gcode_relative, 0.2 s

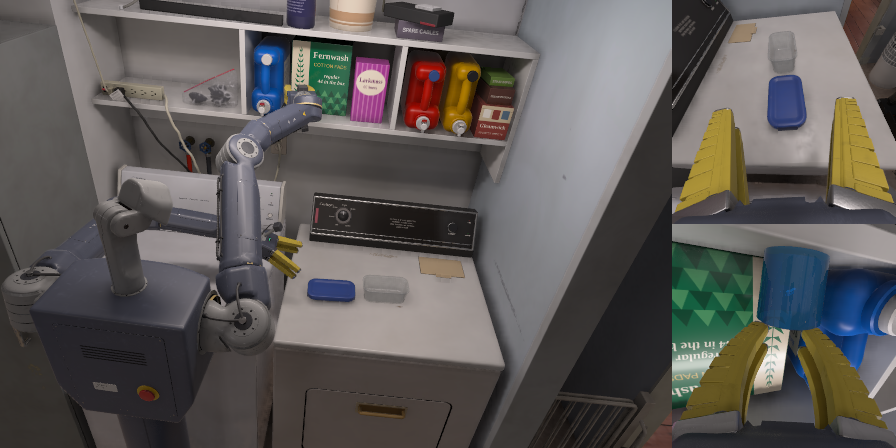R 953 -183 1505, 95 31 -9, -31 95 0, 41. L 567 -274 1050, 10 -88 -47, -99 -11 0, 110. Camera -648 -434 2028, 83 3 -55, 10 -99 8

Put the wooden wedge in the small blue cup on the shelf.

T1 G91 G1 X-7.0 Y-3.0 Z9.5 A0.0 B0.0 C0.2 S40.0
T2 G91 G1 X0.0 Y0.0 Z0.0 A0.0 B0.0 C0.0 S109.7
